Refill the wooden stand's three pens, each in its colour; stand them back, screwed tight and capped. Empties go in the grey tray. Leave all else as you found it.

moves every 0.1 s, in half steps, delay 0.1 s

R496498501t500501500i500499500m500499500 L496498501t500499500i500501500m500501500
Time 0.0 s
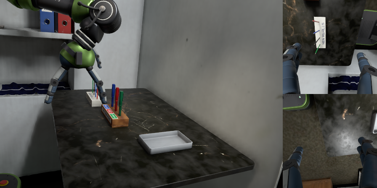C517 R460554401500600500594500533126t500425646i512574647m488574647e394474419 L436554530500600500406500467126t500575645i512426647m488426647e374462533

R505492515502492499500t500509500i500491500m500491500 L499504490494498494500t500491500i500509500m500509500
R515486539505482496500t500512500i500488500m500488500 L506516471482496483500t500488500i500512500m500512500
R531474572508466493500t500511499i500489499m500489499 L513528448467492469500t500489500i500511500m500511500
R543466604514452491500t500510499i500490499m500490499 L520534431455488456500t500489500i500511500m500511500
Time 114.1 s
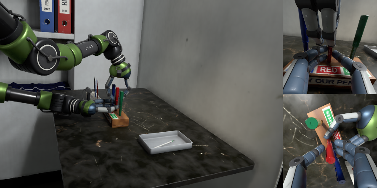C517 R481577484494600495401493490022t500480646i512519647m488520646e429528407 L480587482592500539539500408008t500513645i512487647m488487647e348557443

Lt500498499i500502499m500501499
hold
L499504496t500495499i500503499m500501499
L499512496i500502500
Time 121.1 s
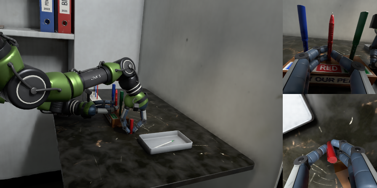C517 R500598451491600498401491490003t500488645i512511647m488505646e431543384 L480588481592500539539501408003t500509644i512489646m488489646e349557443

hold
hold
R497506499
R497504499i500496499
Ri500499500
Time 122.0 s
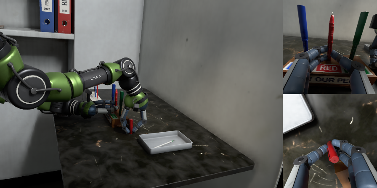C517 R500598451491600498401491490004t500489644i512514647m488506645e431543384 L480588481592500539539501408003t500509644i512489646m488489646e349557443

Rt500493502m500508501
R497502499t500491502i500501500m500507501
Rt500488502i500503500m500508501
Rt500485502i500505500m500508500
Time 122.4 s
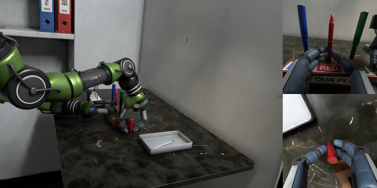C517 R499598451491600498401491490014t500485644i512517647m488515646e431543384 L480588481592500539539501408003t500509644i512489646m488489646e349557443

Rt500485502m500506500
Rt500487502
R499500496i500501500
R499480496
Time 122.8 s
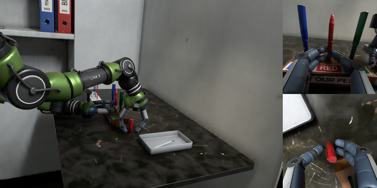C517 R499598451492600498401492490030t500475645i512522647m488521646e431543384 L480588481592500539539501408003t500509644i512489646m488489646e349557443

R499452498t500494502
R500416500t500500501
R502386499t500504499i500496500m500496500
R505370496504502492500t500514499i500495500m500495500
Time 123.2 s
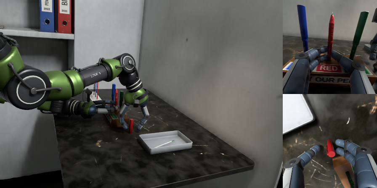C517 R499592450491600498401491490036t500468647i512522647m488521646e431543384 L480589481592500539539501408003t500509644i512489646m488489646e349557443

R511362496505504484500i500495500
R513360500509506474500t500504499
R506362513511508469500t500503500
R484388543509514474500t500503499i500498499m500498499
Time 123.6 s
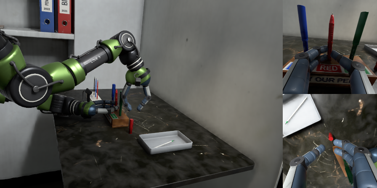C517 R501572450498600501400498491019t500480646i512517647m488517646e432542385 L480588481592500539539501408003t500509644i512489646m488489646e349557443

R461420575506522486500t500505499
R440460601501528497500t500501500i500499500m500499500
R427490615498532507500t500501500i500498500m500499500
R422512617495532512500i500500501m500501500
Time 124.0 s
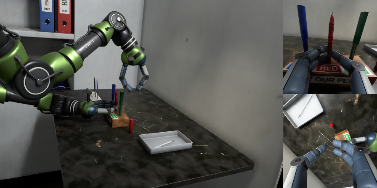C517 R498557459509600504400509501014t500483645i512515646m488515646e431539393 L480588481592500539539501408003t500509644i512489646m488489646e349557443

R423520615496530514500t500500501i500501501m500501501
R432522597497524511500
R446518576499520509500i500501500
R464512547
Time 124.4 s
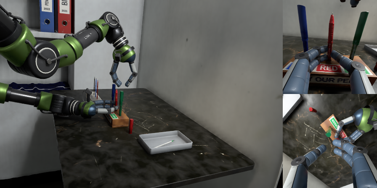C517 R486560478503600501402503517015t500483646i512515647m488516647e429528406 L480588482592500539539501408003t500509644i512489646m488489646e349557443

hold
R492502509501502502500
hold
hold
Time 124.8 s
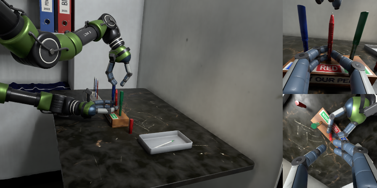C517 R482561484501600500403501522016t500483646i512516647m488516647e429524411 L480588481592500539539501408003t500509644i512489646m488489646e349557443

hold
R497518497496500508500 Lt500480490i500519491m500521489
R497536497493500513500 Lt500483492i500517493m500518491
R497554497493500513500 Lt500485494i500515494m500517492
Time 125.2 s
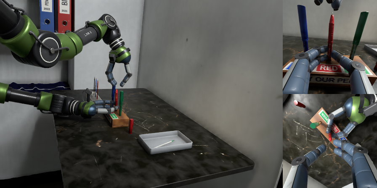C517 R482562484499600499403499522016t500483646i512516647m488516647e429523411 L480588482592500539539501408003t500509645i512489646m488489646e349557443

R499558498 Lt500486494i500514494m500516493
R497554499 Lt500487494i500512495m500515493
R499546498 Lt500487494m500514493
R499532498 Lt500488495i500511496m500513494
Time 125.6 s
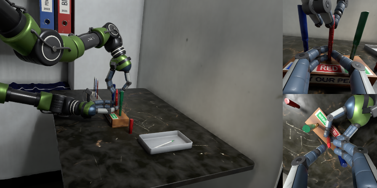C517 R481571484494600497403495522016t500483646i512516647m488516647e430522412 L480589482592500539539501408004t500510645i512489647m488490646e349557443

hold
Lt500489495
Rt500505500i500496500m500495500
Rt500506500i500495500m500494500
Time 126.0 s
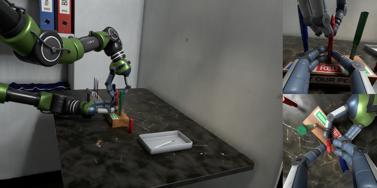C517 R481574484494600497403495522016t500483646i512516647m488516647e430523412 L480589482592500539539501408004t500511645i512489647m488490646e349557443

Rt500506500i500495500m500494500
Rt500506500i500495500m500494500
Rt500501500i500495500m500494500
Rt500500499i500497500m500494500
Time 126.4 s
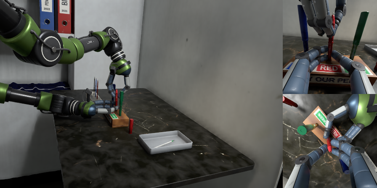C517 R481574484494600497403495522003t500489647i512511647m488509647e430523412 L480589482592500539539501408004t500511645i512489647m488490646e349557443

Rt500507497i500496498m500497498 Li500510496m500512495
Rt500513494i500494496m500495496
R499500498500498500500t500512495
R497498499500486500500t500506498i500495498m500501500
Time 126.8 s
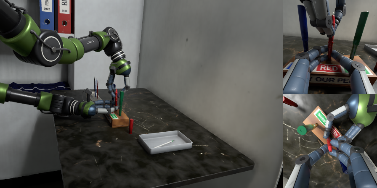C517 R481574484494600497403495522000t500492645i512510647m488503644e430523412 L480589482592500539539501408004t500511645i512489647m488489646e349557443

R497498499500470500500t500504499i500493498m500501501
R496498499500458500500
R495498497500454500500t500506498i500493497
R495498497500452500500i500493497
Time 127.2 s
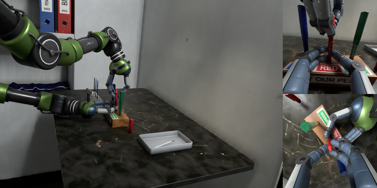C517 R481574484495600496400495508000t500491646i512510647m488504645e429525410 L480589482592499539539501408004t500511645i512489647m488489646e349557443

R497498497500452500500m500499499
R497500499500450500500
R497498499500450500500t500508497i500492497m500498499
R497498497502452499500
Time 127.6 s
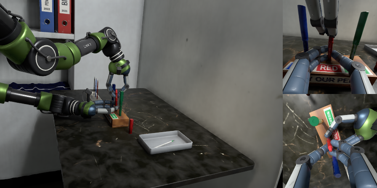C517 R481574484496600495402495482000t500491646i512510647m488503644e428528407 L480589482592499539539501408004t500511645i512489647m488489646e349557443

R497498497502454499500i500491497
R497500497502466499500i500490496
Rt500506497i500493497 Li500509496
R499498498t500502499i500498499
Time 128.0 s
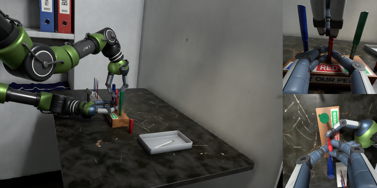C517 R480574484497600494409495460000t500492646i512510647m488503644e427532404 L480589481592499539539501408004t500511645i512489647m488489646e349557443

Rt500499500i500501500m500501500
Rt500498500i500502500m500503500
Rt500497500i500503500m500504500
Rt500496500i500504500m500505501
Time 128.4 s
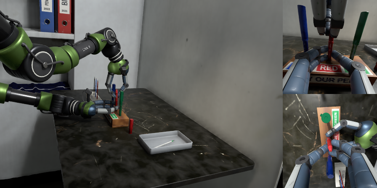C517 R480574484497600495409495458002t500489646i512513647m488505644e427532403 L480589482592500539539501408004t500511645i512489646m488489646e349557443

Ri500502500
Rm500502500
R501500497500504500500t500498500i500499500m500503501
R503500495502518499500m500504501
R506500492505536496500
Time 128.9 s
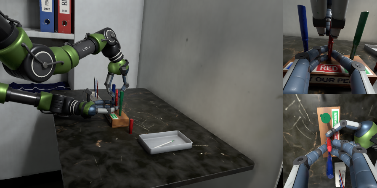C517 R480574484497600495409495458008t500486646i512515647m488508645e427532403 L480589482592500539539501408004t500511645i512489646m488489646e349557443

R507498489509550495500m500503501
R505498490509554495500
R493498490507542496500m500502501
R479498494
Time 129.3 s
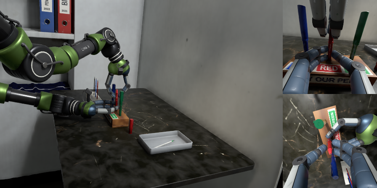C517 R481574483498600498402498478011t500485646i512514647m488512646e427532403 L480589482592500539539501408004t500511645i512489646m488489646e349557443

R483500507
R498498521
R521500521t500502499
R536500508
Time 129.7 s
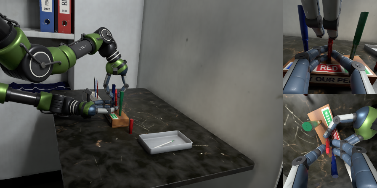C517 R479574483500600500401500489013t500484646i512514647m488513647e426532404 L480588482592499539539501408004t500510645i512489646m488489646e349557443

R534498483
R521498466i500499499
R498498461
R477500467
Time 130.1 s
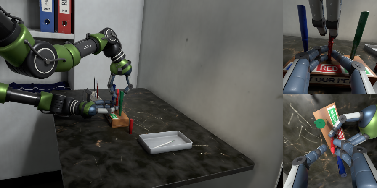C517 R484574482500600500401500489011t500485645i512515647m488513647e428532404 L480589482592500539539501408004t500511645i512489646m488489646e349557443

R465500488
R463500510
R480498529
R501498537
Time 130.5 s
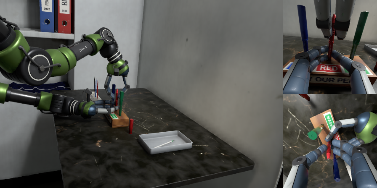C517 R480574480500600500401500489011t500485645i512514646m488514647e426534402 L480589482592500539539501408004t500511645i512489646m488490646e349557443

R522498529t500501500
R535500512t500502500
R533498485t500501500
R521500466
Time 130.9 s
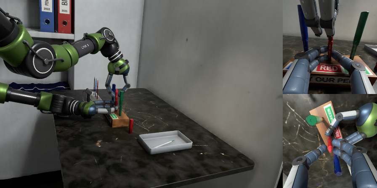C517 R482574485500600500401499489011t500485645i512514646m488514647e427530406 L480589482592500539539501408004t500511645i512489646m488490646e349557443

R498498461
R477500467
R465500488i500499500
R464500511 Li500507498
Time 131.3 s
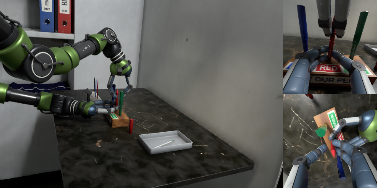C517 R483574480500600500401500489011t500486646i512514646m488514647e427533402 L480589481592500539539501408004t500511645i512490646m488490646e349557443

R480498529
R499498538
R522500529 Li500511496
R535500510
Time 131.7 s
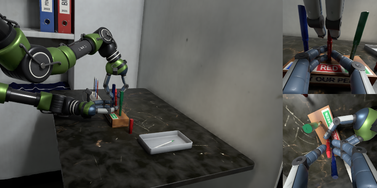C517 R479574483500600500401500489012t500484646i512513647m488514647e426532404 L480589482592500539539501408004t500510645i512488647m488490646e349557443

R535498485
R521498466
R499498463
R477500467
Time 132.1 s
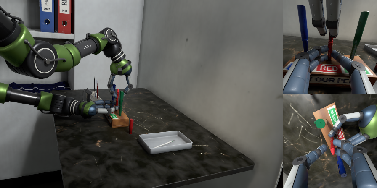C517 R484574482500600500401500489012t500486646i512515647m488514647e428532404 L480589482592500539539501408004t500511645i512489647m488490646e349557443

R465500488 Li500508497
R463500510
R480498529
R499498538
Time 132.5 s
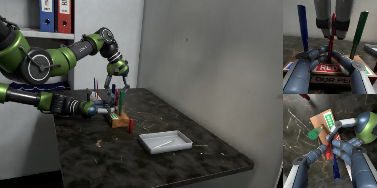C517 R480574480500600500401500489011t500485646i512514647m488514647e426534402 L480589482592500539539501408004t500511645i512489647m488490646e349557443

R522500529 Li500511496
R535500510
R533498485
R521498466
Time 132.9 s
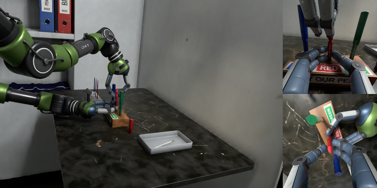C517 R482574485500600500401499489011t500485646i512514647m488514647e427530406 L480589482592500539539501408004t500511645i512489647m488490646e349557443

R499498463
R477500467
R465500488
R463500510 Li500508496
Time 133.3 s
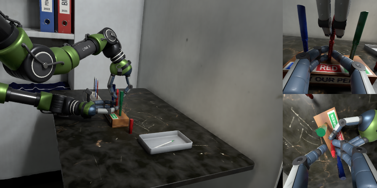C517 R483574480500600500401500489011t500486646i512514647m488514647e427533403 L480589481592500539539501408004t500511645i512490647m488490646e349557443

R480498529
R499498538
R522500529
R535500510
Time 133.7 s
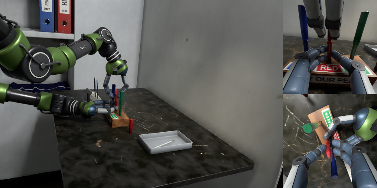C517 R479574483500600500401500489012t500484646i512514647m488514647e426532404 L480589482592500539539501408004t500510645i512488647m488490646e349557443

R535498485
R521498468
R500498475
R482500491
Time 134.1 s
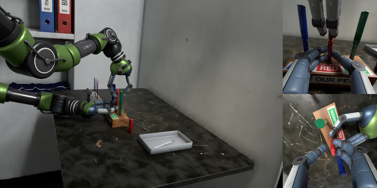C517 R484574483499600500401499489012t500486646i512515647m488514647e428530405 L480589482592500539539501408004t500511645i512489647m488490646e349557443

R480500502
hold
hold
hold
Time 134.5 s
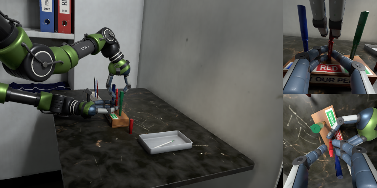C517 R482574482500600500401500489011t500486646i512514647m488514647e427532404 L480589482592500539539501408004t500511645i512489646m488490646e349557443

hold
R486498496 Lt500486494i500511496m500513494
R476498497500502500500 Lm500514494
R482500508
R498500521
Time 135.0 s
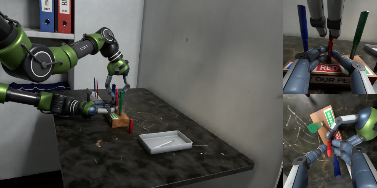C517 R481574482500600500401500489011t500485646i512514647m488514647e426532404 L480589482592500539539501408004t500511645i512489647m488490646e349557443

R521500521 Li500512495
R536500508
R534498483
R522498464
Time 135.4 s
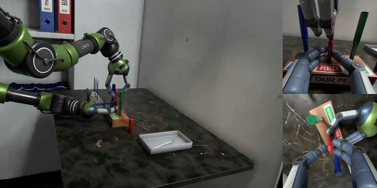C517 R482574485500600500401499490011t500485646i512514647m488514647e427529406 L480589482592500539539501408004t500511645i512489647m488490646e349557443

R500498460
R477500467i500497499
R463500489
R463500510 Lt500485493i500509496
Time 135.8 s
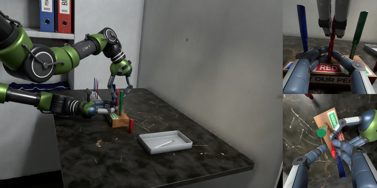C517 R483574480500600500401500490011t500486646i512514647m488514647e427533403 L480589481592500539539501408004t500511645i512490646m488490646e349557443

R480498529
R501498537
R522498529 Li500513495
R535500510
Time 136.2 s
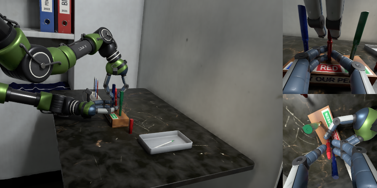C517 R480574483500600500401500490012t500484646i512513646m488514647e426532404 L480589482592500539539501408004t500510645i512488647m488490646e349557443

R533498485
R521500466
R498498461
R477500467
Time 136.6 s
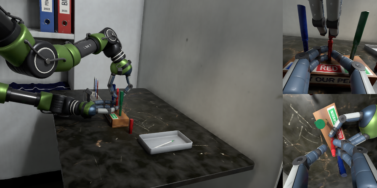C517 R484574483499600500401499490012t500486646i512515647m488514647e428530405 L480589482592500539539501408004t500510645i512489647m488490646e349557443

R465500488 Li500510496
R463500510
R480498529
R499498538
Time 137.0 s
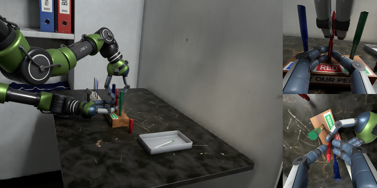C517 R480574480500600500401500490011t500485646i512513646m488514647e426534402 L480589481592500539539501408004t500511645i512490647m488490646e349557443

R522500529 Li500513494
R535500510
R535498485
R521498466
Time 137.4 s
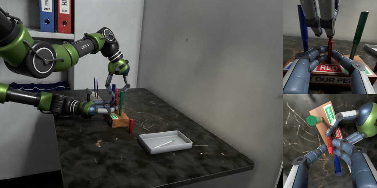C517 R482574485500600500401499490011t500485646i512514647m488514647e427530406 L480589482592500539539501408004t500510645i512489647m488490646e349557443

R498498461i500498500
R477500467
R465500488 Li500510496m500514493
R464500511
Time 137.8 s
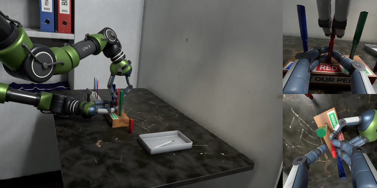C517 R483574480500600500401500490011t500486646i512513647m488515647e427533403 L480589481592500539539501408004t500511645i512490646m488490646e349557443

R480498529
R499500538
R522500529
R535500510
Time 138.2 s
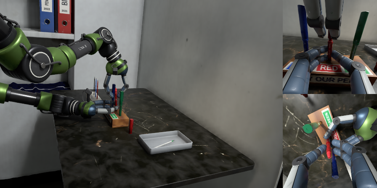C517 R480574483500600500401500490012t500484646i512513647m488514647e426532404 L480589482592500539539501408004t500510645i512489646m488490646e349557443

R535498485502500499500
R521498466
R498498461i500498499
R477500467
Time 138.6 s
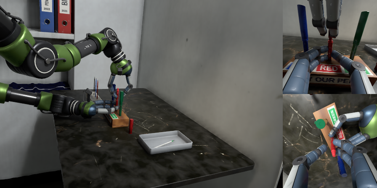C517 R484574483500600500401500490012t500486646i512515648m488514647e428530405 L480589482592500539539501408004t500510645i512489647m488490646e349557443

R463500489
R463500510
R480498529
R501500537
